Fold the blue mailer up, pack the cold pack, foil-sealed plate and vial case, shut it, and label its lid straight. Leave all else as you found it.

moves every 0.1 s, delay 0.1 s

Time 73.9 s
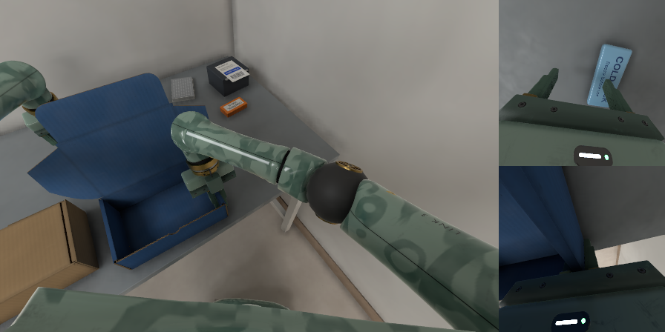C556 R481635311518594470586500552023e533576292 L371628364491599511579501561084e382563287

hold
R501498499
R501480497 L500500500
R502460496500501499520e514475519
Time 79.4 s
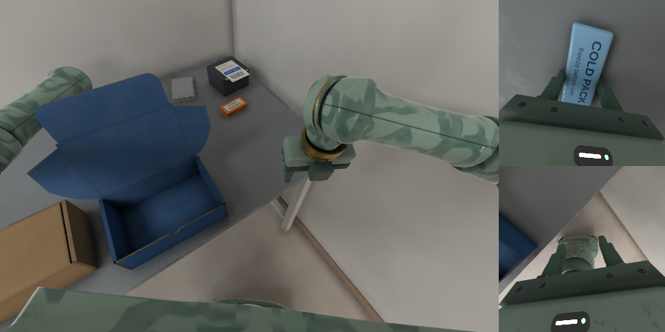C556 R528604315499599514600500507060e598563293 L389636373491599511577500563060e393568296

hold
L500499499500500500496
hold
hold
L500499500
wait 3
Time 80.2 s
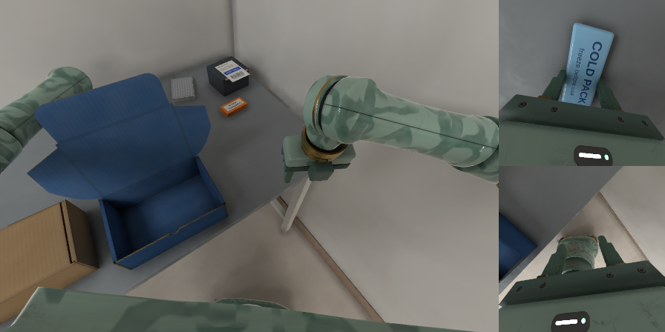C556 R528604315499599514600500507060e598563293 L389636373491599511578500563058e393568295

L499484499500501500500
L498469497500504500500
L493463492500510500500
L489462489500516500500
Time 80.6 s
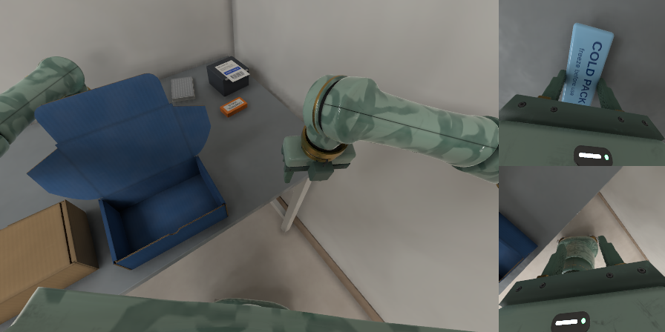C556 R528604315499599514600500507060e598563293 L388628372491599512581500559058e390566294

L487461487499519500500
L486461486499520500500
L486462485500521499500
L486464486500520499500
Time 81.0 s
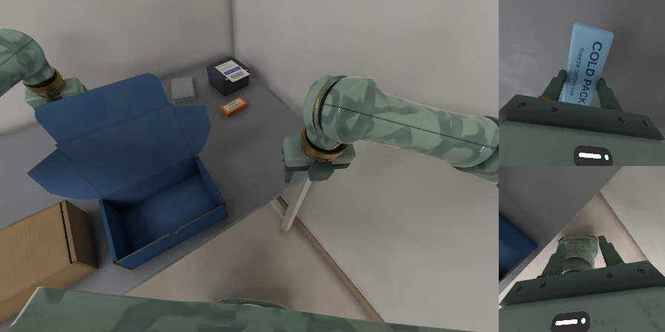C556 R528604315499599514600500507060e598563293 L383611367495599513594500534058e381559288

L491477491500512500500
hold
L500499500500501500500
L500499500
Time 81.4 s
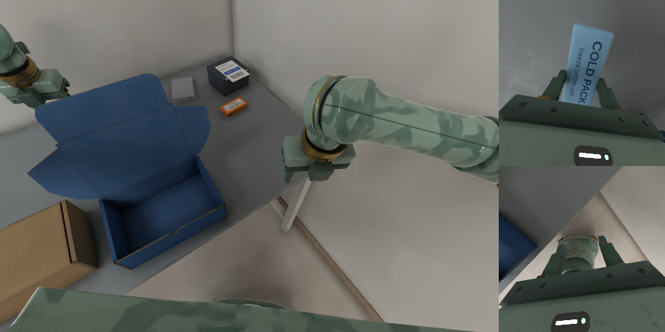C556 R528604315499599514600500507060e598563293 L380604364497599514598500519058e377555284

hold
hold
B500499504
B500498512
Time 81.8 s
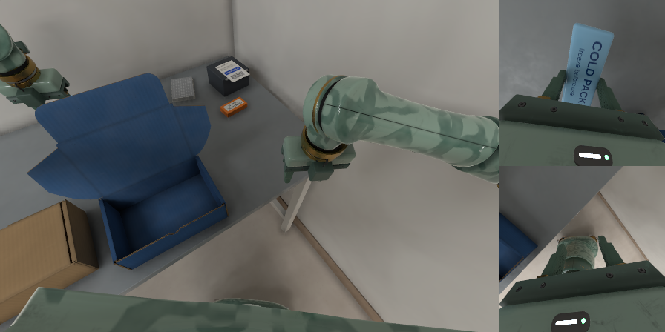C556 R528604315499599514600500507060e598563293 L380604364497599514598500519058e377555284

B501496520
B501494528
B501492536
B501491543
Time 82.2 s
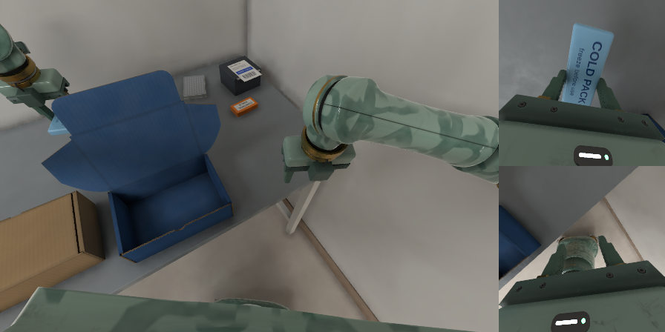C556 R528604315499599514600500507060e599563292 L380604364497599514598500519058e377555285

B501490550
B501489556
B502487561
B502486567
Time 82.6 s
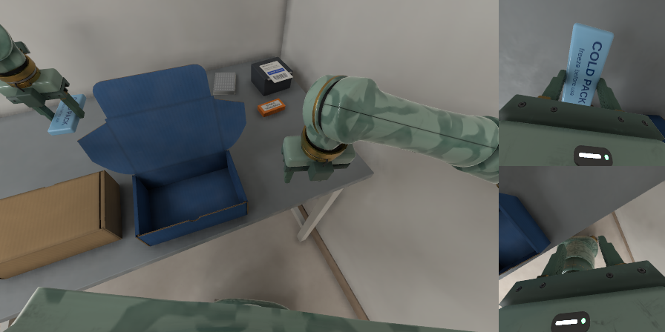C556 R528604315499599514600500507060e599563291 L380604364497599514598500519058e378555286

B502485572
B503484575
B503484578
B503484580
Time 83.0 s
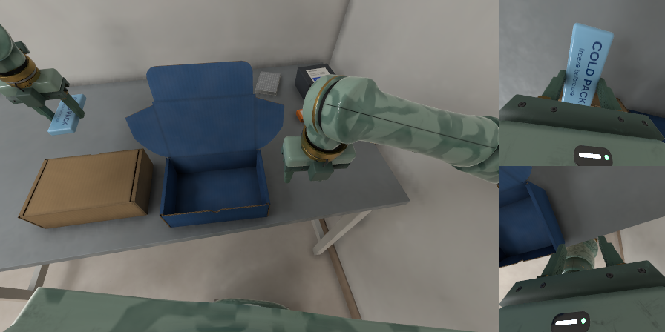C556 R528604315499599514600500507060e600563290 L380604364497599514598500519058e378555287

B503483581
B503483581
B502483582
B502484580
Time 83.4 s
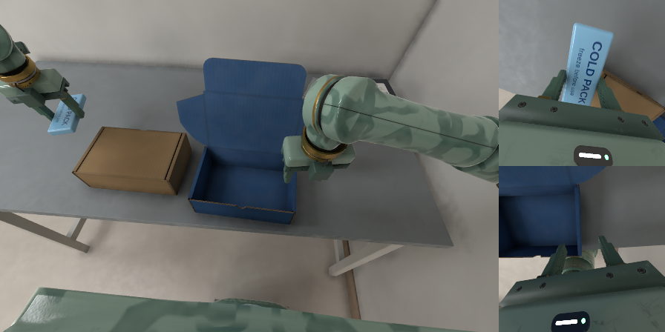C556 R528604315499599514600500507060e599563290 L380604364497599514598500519058e378555287

B503484578
B503484576
B502485572
B502486567
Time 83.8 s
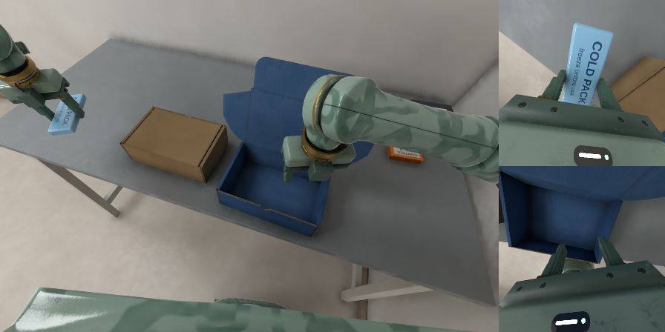C556 R528604315499599514600500507060e599563290 L380604364497599514598500519058e378555287

B502488560
B502489556
B501490549
B501491542
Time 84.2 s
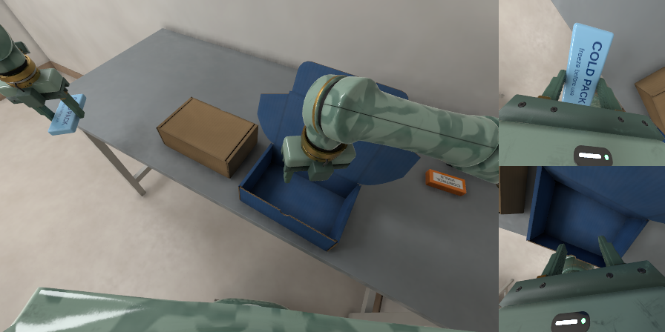C556 R528604315499599514600500507060e599563291 L380604364497599514598500519058e378555286

B501493535
B501494527
B500496519
B500498511
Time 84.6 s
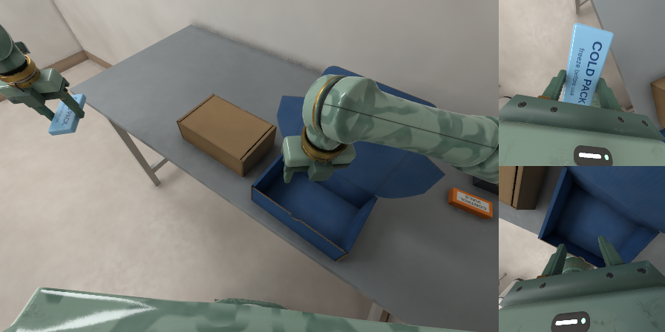C556 R528604315499599514600500507060e599563292 L380604364497599514598500519058e377555284

hold
hold
hold
hold
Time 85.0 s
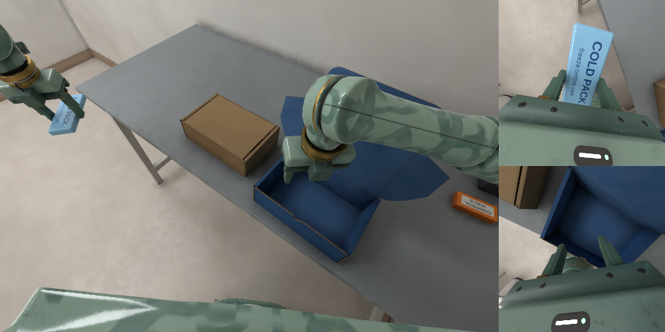C556 R528604315499599514600500507060e598563293 L380604364497599514598500519058e377555283

hold
R517478501501509500500 L527496492500511500500
R534456503502518499500 L554493484500523500500
R541447502502521499500e528449492 L565492479500527500500
R540448501501521499500e526453487 L564495478499527499500
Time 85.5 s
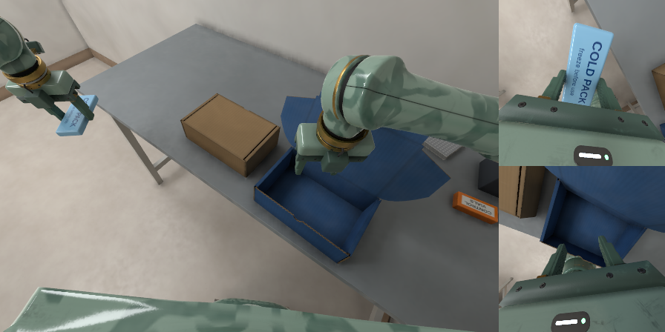C556 R535595315502599515600499494060e604553292 L391603360499599515600501503058e376555282

R540448503501521499500 L563497477499528499500
R541449504501521499500 L562498476500528500500
R543452506502520499500 L563499474500528500500
R545456510502519499500 L563499474499527499500
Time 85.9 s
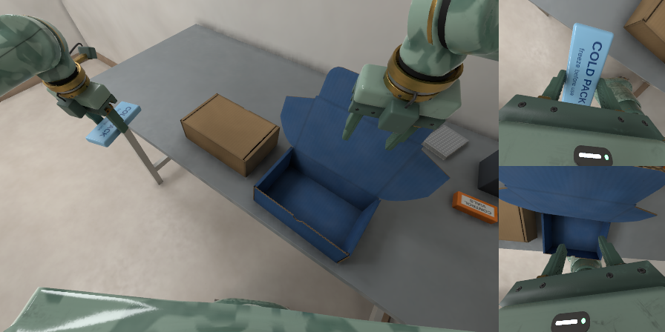C556 R551575317507598516595498468060e616533284 L415601352504599514594501467058e377557283

R548462515502518500500 L562499474499527499500
R550468518503517500500e514480474 L562499474500527499500
R552481519503514499500e513486476 L563499473500527500500
R552494520502512499540e512500482 L562499474500528500500
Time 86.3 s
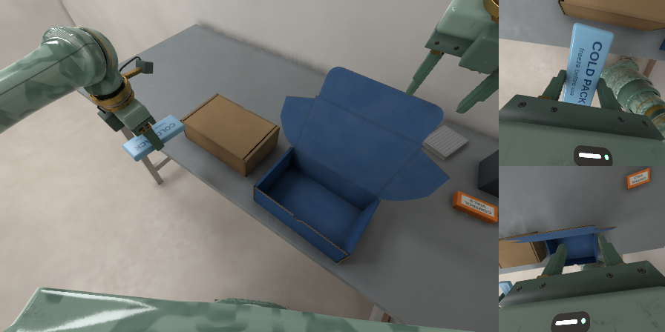C556 R573556323513598516580499440060e623522273 L445601340510599510570500429058e384561290

R552510522502510499540e511515490 L561499475499527499500
R552523522501508499535 L561499475499526499500
R552530522501507499500 L561499474500527500500e545510525
R552531521502507498500 L561499474500527499500e549510522
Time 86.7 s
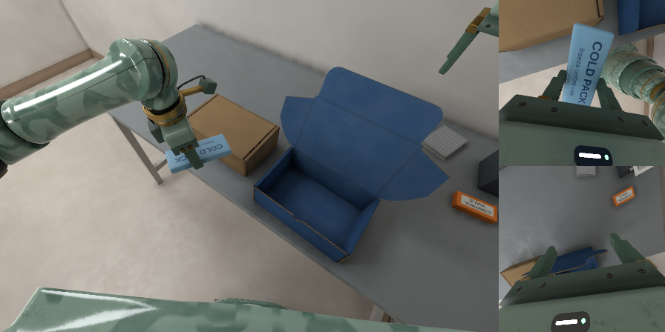C556 R596559333516597515569500428109e628526267 L473601328513599505535500406058e399565301

R551532521502506498500 L560499474500526499500e552508519
R551532521501506499500 L560499474500526499500e556506515
R552532522501507499500 L560499475500527499500e559505510
R553533522502507498500 L561500476500527499500e561506505
